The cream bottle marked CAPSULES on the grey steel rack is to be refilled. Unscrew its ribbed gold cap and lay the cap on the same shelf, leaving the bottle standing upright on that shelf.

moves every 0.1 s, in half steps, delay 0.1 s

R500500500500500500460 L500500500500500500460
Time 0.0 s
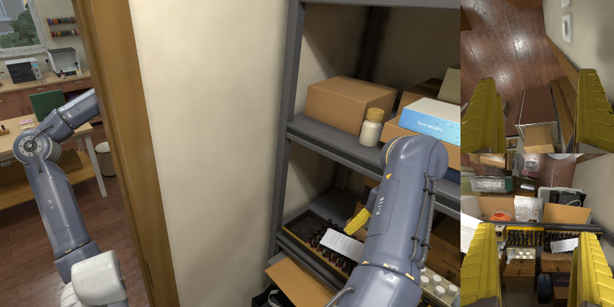C531 R580627363500600500443500582110e536604298 L415627487500600500557500418110e353605439

R501498504499494496460 L488488502507512491460
R500496512499486490460 L468466504517532476460
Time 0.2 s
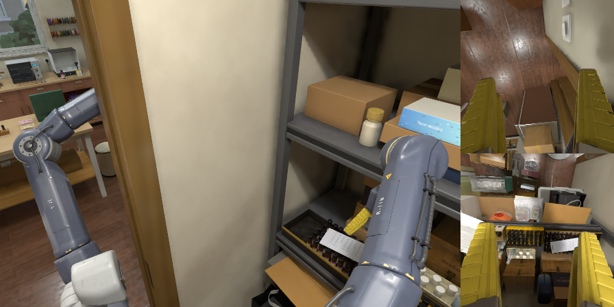C531 R581627363500600500443500582110e536604298 L415627487500600500556500417110e353605439

R497490523497474480500 L449440493529554460500
R498486533494466473460 L438422474538572449500
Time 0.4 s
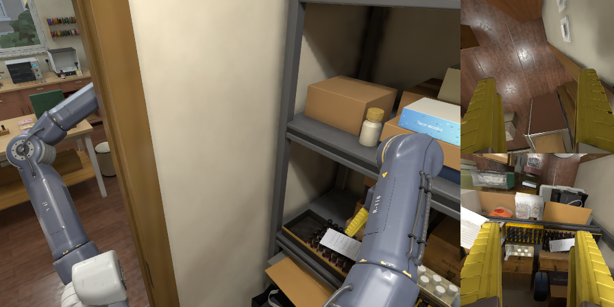C531 R581626366507600499435505576090e535603299 L410621487517598509538502408101e343611438

R501484536492460469468 L437412450543582444468
R503484536490458469500 L441412433543582446500e412594506
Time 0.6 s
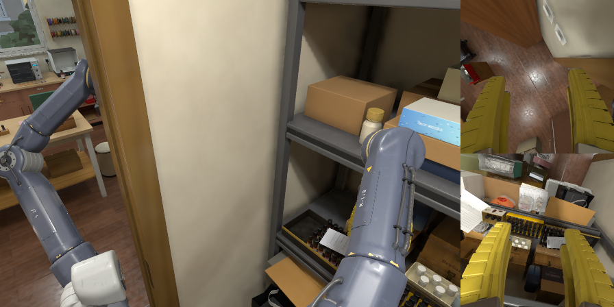C531 R581625369518598498426515566064e533602301 L403611482541590515510512401076e331620437

R505484538488458467500 L443416417542582448500
R507484537486460468500 L443422407542582450500
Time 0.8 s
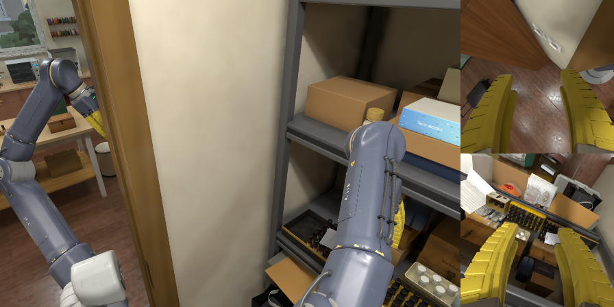C531 R581623372527596497421524556059e532601302 L398604476557581515491524403069e326625437

R505480538484460468500 L442428401542580454500
R505478538482460468500 L444434395543580456500
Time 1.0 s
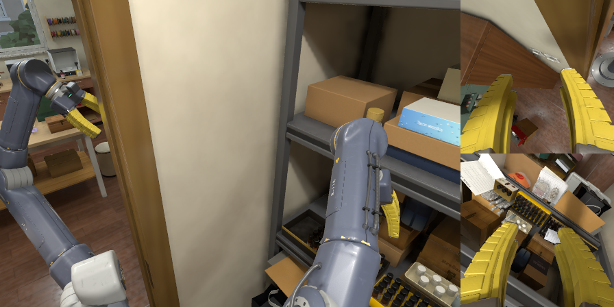C531 R582621377541591497416539538059e528599305 L390595463577564504465547419069e319636440

R507478537480462468500 L447442390545584460500
R507478537480462468500 L452448385548588463500e508524529
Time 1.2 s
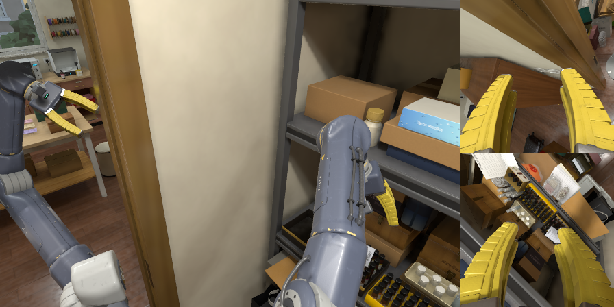C531 R583619381551586496417551523059e526598307 L384588452585552490453565440069e318640442

R507476537478462469500 L466456379552590467500
R509476537478464469500 L484464377555592471500
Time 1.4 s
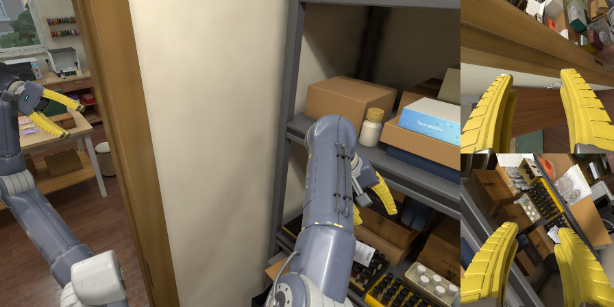C531 R583616385561579497421561507059e524597308 L380583439585545472448580471069e319642445

R509476539476464471500 L496474377557592474500
R509474539476464471500 L502482381557594474500
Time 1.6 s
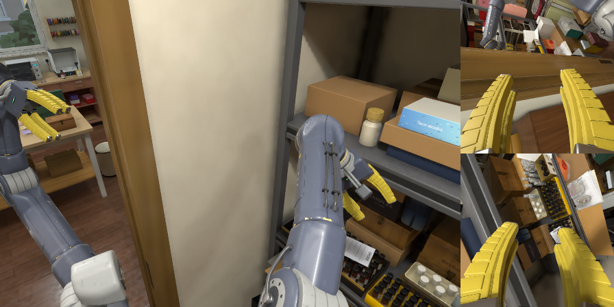C531 R584614388568574498426567495059e523597309 L379581430580544459450587497069e321641445

R507474539476464469500 L509490384557594474500
R507472539476464469500 L514498391557594474500
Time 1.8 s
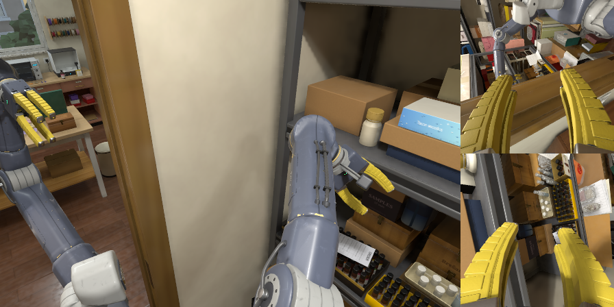C531 R585612392575566501435573479059e522597311 L379579417568548444464588531069e323637446

R507472537474464469500 L521508398557594472500
R507472537474464469500 L528516409555594471500e558448514
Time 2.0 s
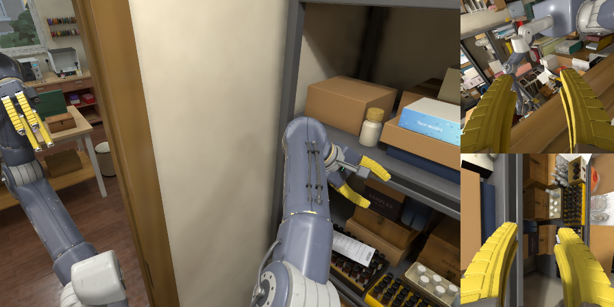C531 R586608397583556506451577461059e520596312 L380580403549557434495577563069e330630447

R506474542474464469500 L536524419552594469500e567446515
R508472541474464469500 L541532428552594467500
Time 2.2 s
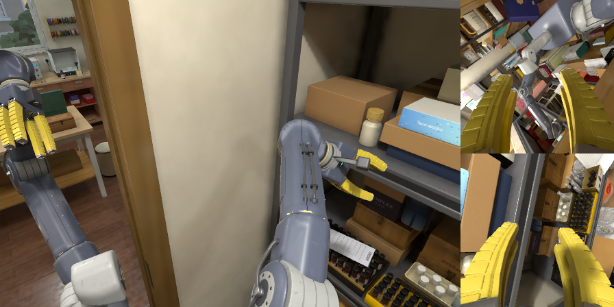C531 R587605402587548512465577447059e520596312 L383582394534565432527562574069e336625448

R505472540472466469500 L546540437550594465500
R503472540472466469500 L549546445550594463500
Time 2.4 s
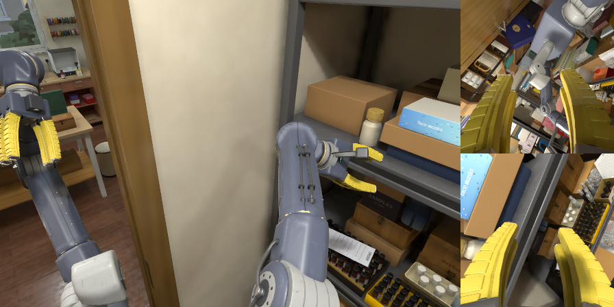C531 R587603405589542517477575438059e520596312 L386585389524572435552547571069e340622449

R504474542472466469500 L549550457547592459500
R505474540474466469500 L550552465547590457500
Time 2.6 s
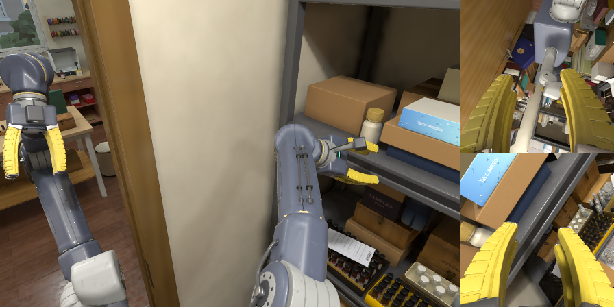C531 R587600410591534524493569428059e520596312 L391590383514581442579526556069e347617449

R503472538474466469500 L547552476546590453500
R501474538473466467500 L548552483548588451500e566474509
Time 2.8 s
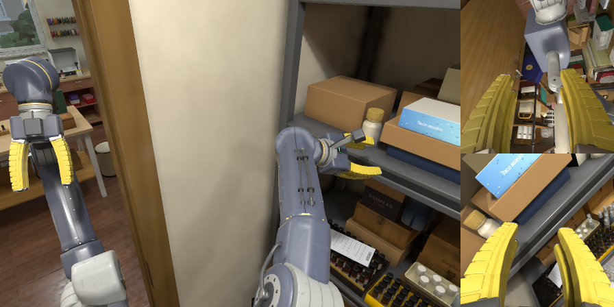C531 R588596415591525534513559420059e522597311 L397597379511589456598499521069e358611450

R501476540473468467500 L548548494550586449500e560478508
R501478540473468465500 L549542502552584449500
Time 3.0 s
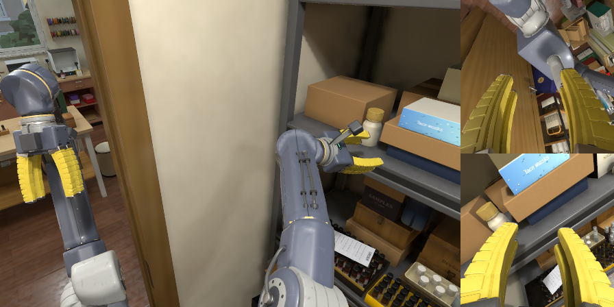C531 R588594419589519542529548417059e524598310 L402603378516593468597479488069e364609451

R499478538475468465500 L548530510556580448500
R497478535475468465500 L549520516559578446500
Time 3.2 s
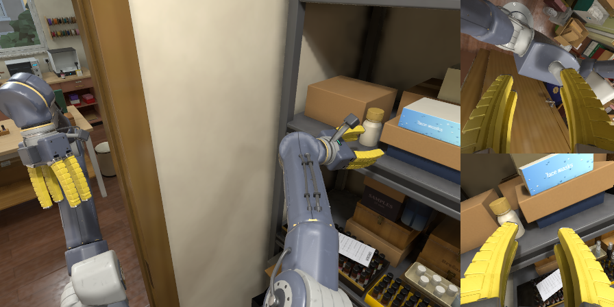C531 R588592423585512550544535417059e526599309 L407606379526594480583467455069e368607451

R497478535475468465500 L549508522566574447500
R497480535477468463500e520512487 L552496525572568446500e495496493
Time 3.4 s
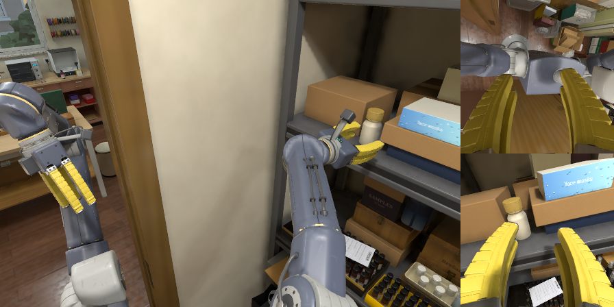C531 R588590426582508557553525419059e527599308 L411608381537592489566465434069e368607451

R498484529481474466500 L549484522568558453500e489498493
R497488521487480476500 L543480517559544462500e485502496
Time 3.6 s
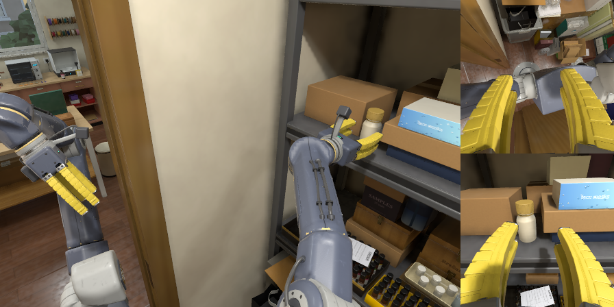C531 R588588429576503565564510424059e529601307 L417607383554584501541475413069e368607451

R496494515492488485500 L526484513539526475500e488502498
L511492505517512488500
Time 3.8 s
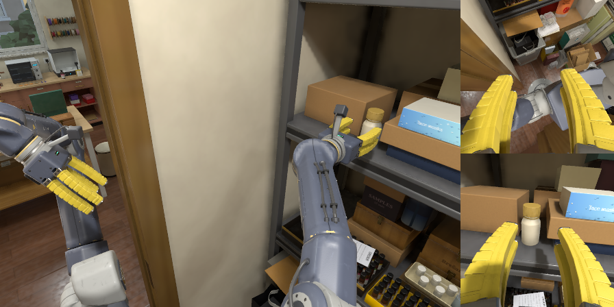C531 R587587432572500570570501428059e531602307 L421604385565575509525490404069e366607450

hold
hold
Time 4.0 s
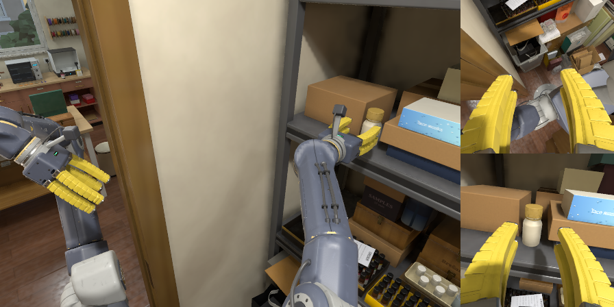C531 R587587432571500570570500429059e531602307 L422604385567574509523491403069e366607450

R508480513
R516460530500498500500
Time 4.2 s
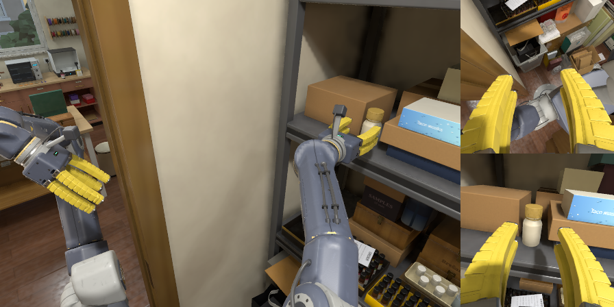C531 R587586432571500570570500429059e531602307 L422604385567574509523491403069e366607450

R524456545502498498500
R533464550
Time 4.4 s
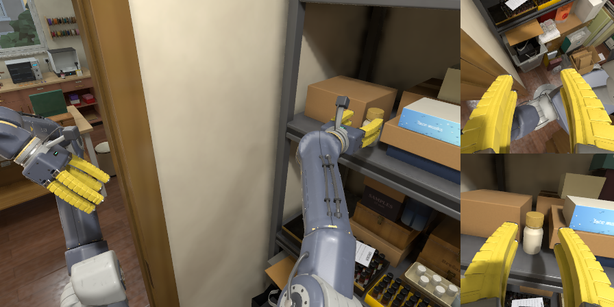C531 R590580437571500571571500429059e530604314 L421604385567574509523491403069e366607450

R542478555
R550492558504500497500
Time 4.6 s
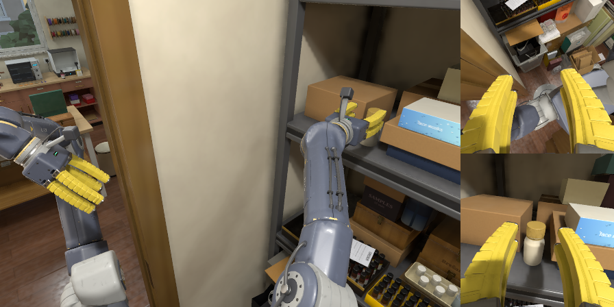C531 R593578441571499571571500429059e530605318 L422604385567574509523491403069e366607450

R552502558
R549502552
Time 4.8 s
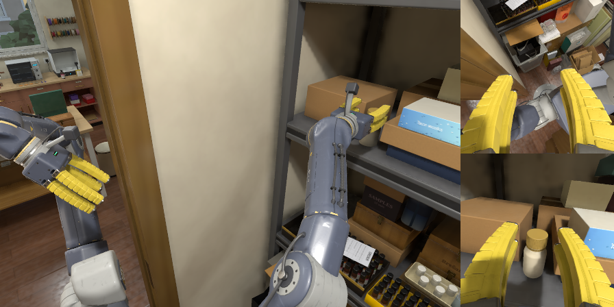C531 R600578449571498571571500429059e531613333 L422604385567574509523491403069e366607450

R538502539502500498500
R526502525
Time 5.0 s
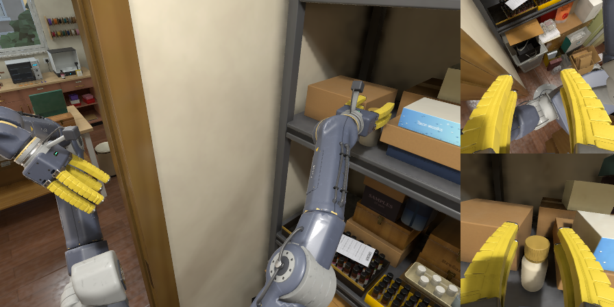C531 R604578453570498571571500430059e529619342 L421604385567574509523491403069e366607450

R513500510
R504500503
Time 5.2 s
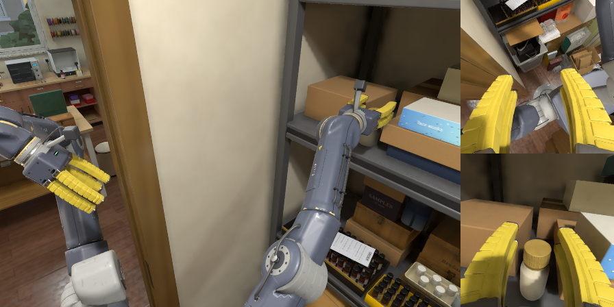C531 R606578454570498571571500430059e529621345 L422604385567574509523491403069e366607450

hold
hold
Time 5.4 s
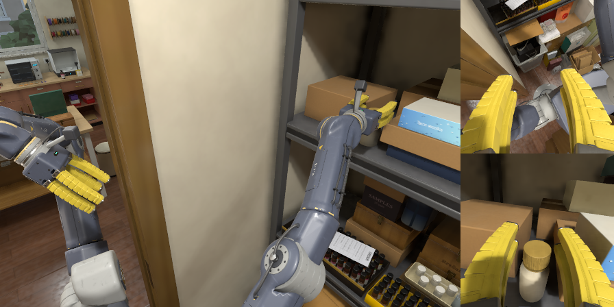C531 R606578454571497571571500429059e528622346 L422604385567574509523491403069e366607450

R500500500502500500476
hold
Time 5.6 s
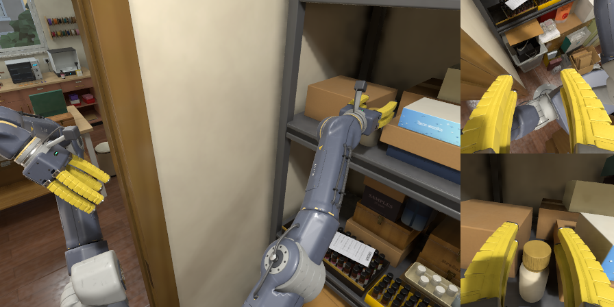C531 R606578455571497571571500429059e529621346 L422604385567574509523491403069e366607450

hold
hold
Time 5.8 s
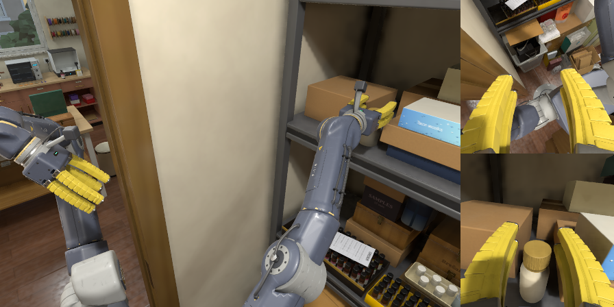C531 R606578454571496571571500429055e529621346 L422604385567574509523491403069e366607450

hold
hold
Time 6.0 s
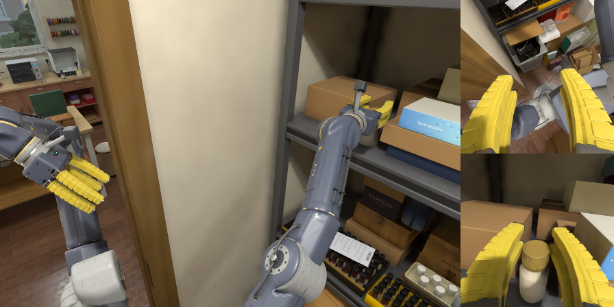C531 R606578454571496571571500429041e529621346 L422604385567574509523491403069e366607450

hold
R497496496
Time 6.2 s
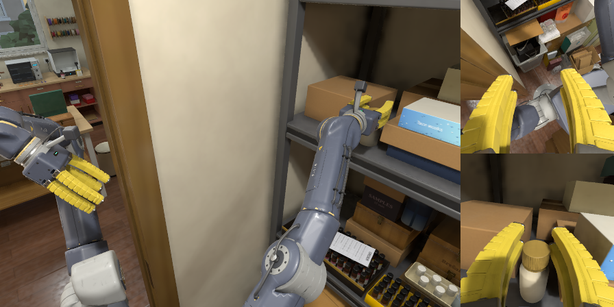C531 R606578454571496571571500429040e529621346 L422604385567574509523491403069e366607450

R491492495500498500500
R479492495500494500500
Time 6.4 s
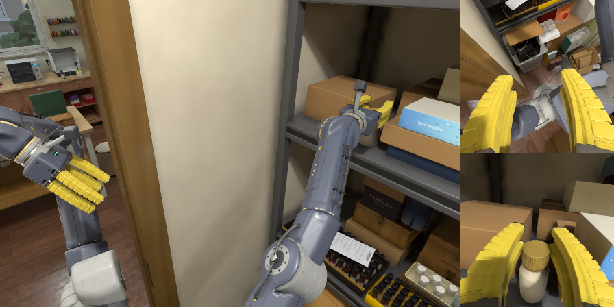C531 R605578454570496571571500430040e529620344 L422604385567574509523491403069e366607450

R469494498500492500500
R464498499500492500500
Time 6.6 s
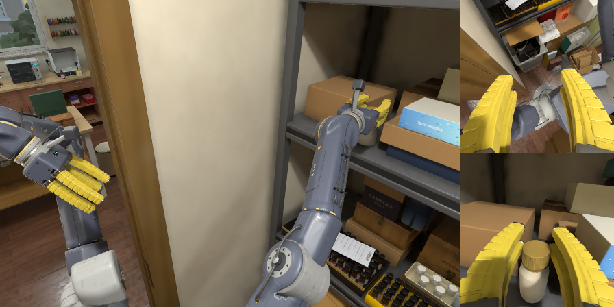C531 R602577454568496573573500432040e530618341 L422604385567574509523491403069e366607450

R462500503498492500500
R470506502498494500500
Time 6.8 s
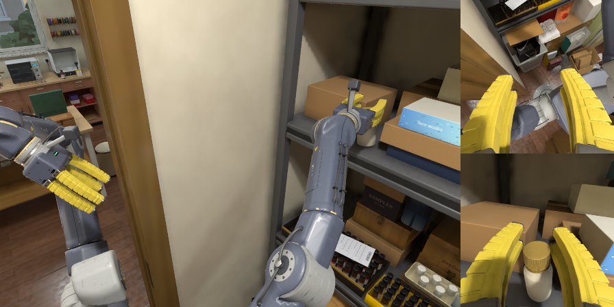C531 R598577454566496575575500434044e530616338 L421604385567574509523491403069e366607450

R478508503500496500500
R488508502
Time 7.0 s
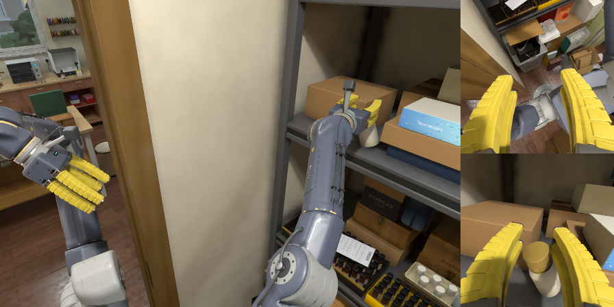C531 R596578454565496576576500435044e530615335 L422604385567574509523491403069e366607450

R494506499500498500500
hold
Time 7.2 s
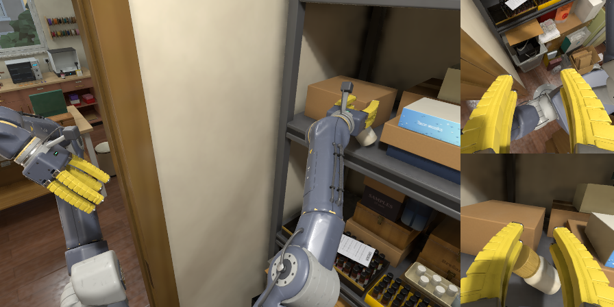C531 R595578455565496576576500435044e530614335 L421604385567574509523491403069e366607450

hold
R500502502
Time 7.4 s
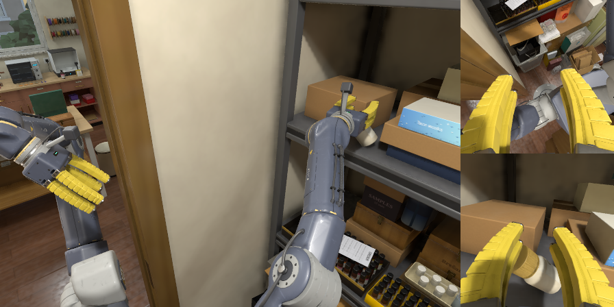C531 R595578454565496576576500435044e531614334 L422604385567574509523491403069e366607450

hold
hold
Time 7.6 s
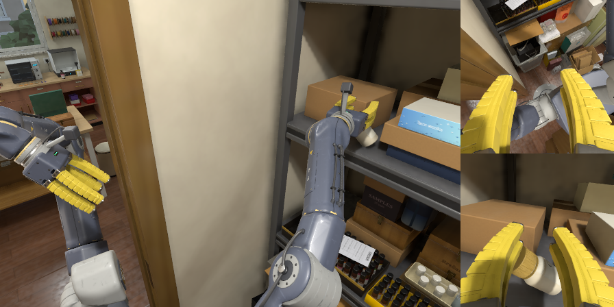C531 R595578454565496576576500435040e531614334 L422604385567574509523491403069e366607450

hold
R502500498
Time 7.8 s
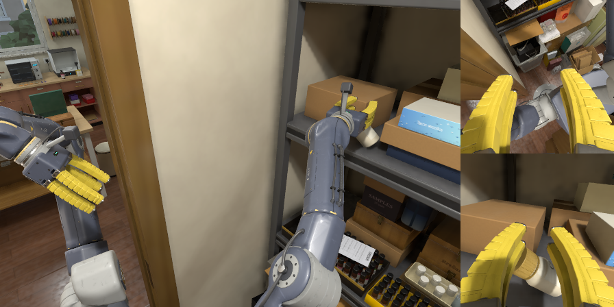C531 R595578454565496576576500435036e531614334 L422604385567574509523491403069e366607450

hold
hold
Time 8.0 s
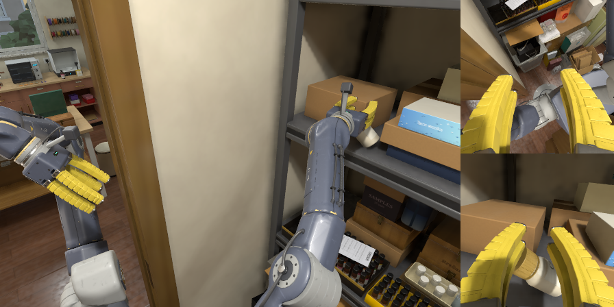C531 R595578454565496576576500435036e531614334 L421604385567574509523491403069e366607450

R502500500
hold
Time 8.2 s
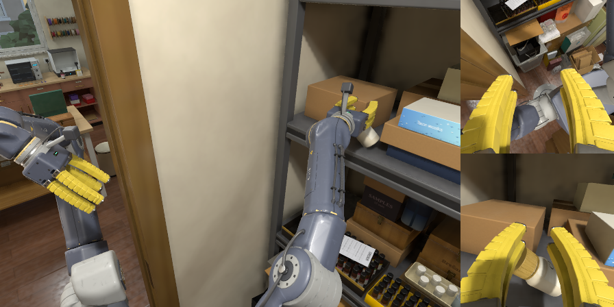C531 R595578454565496576576500435036e531614334 L421604385567574509523491403069e366607450

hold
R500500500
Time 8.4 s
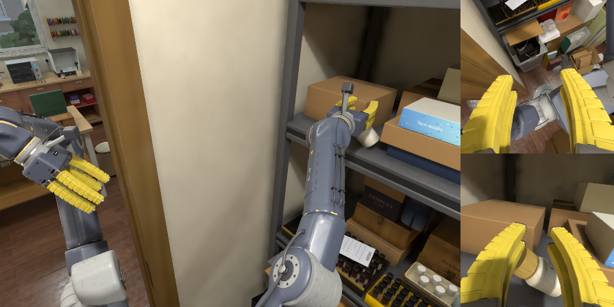C531 R595578454565496576576500435036e531614334 L422604385567574509523491403069e366607450

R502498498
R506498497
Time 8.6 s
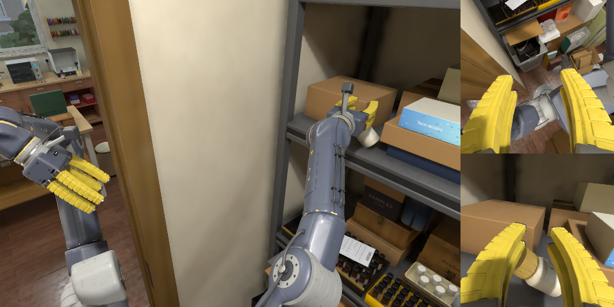C531 R595578454565496576576500435036e531614334 L422604385567574509523491403069e366607450

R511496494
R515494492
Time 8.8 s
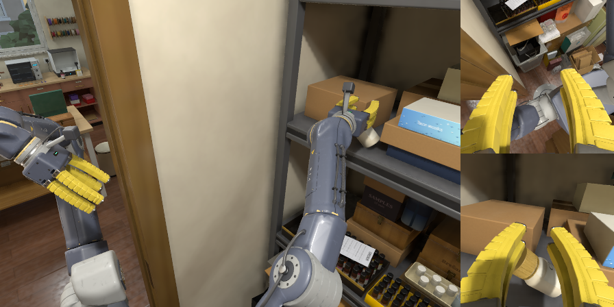C531 R596578454565496576576500435036e531615334 L421604385567574509523491403069e366607450

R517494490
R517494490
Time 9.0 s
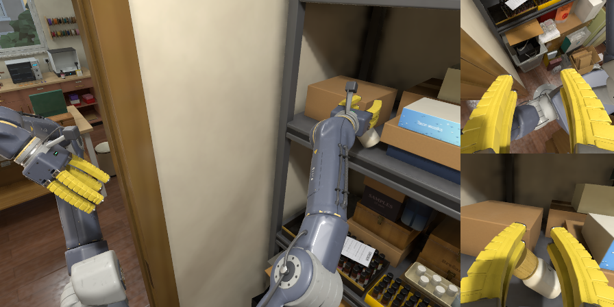C531 R598577452565496576576500435036e532615334 L422604385567574509523491403069e366607450

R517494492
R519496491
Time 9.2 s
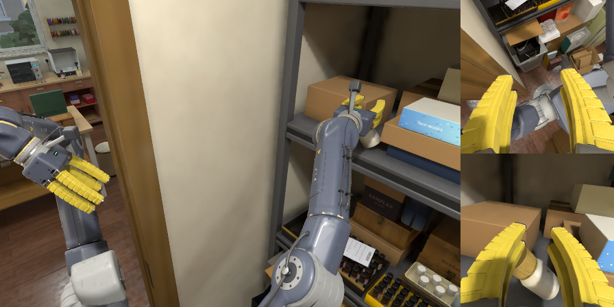C531 R599577452565496576576500435036e532615334 L421604385567574509523491403069e366607450

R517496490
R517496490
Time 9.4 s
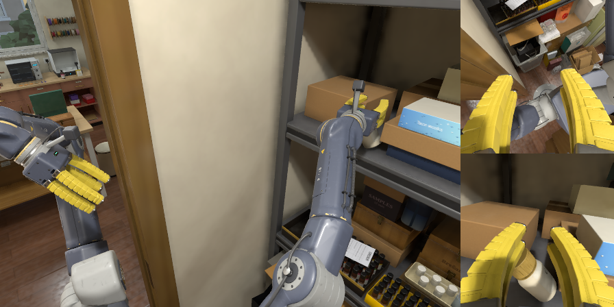C531 R602576450565496576576500435036e533616334 L421604385567574509523491403069e366607450

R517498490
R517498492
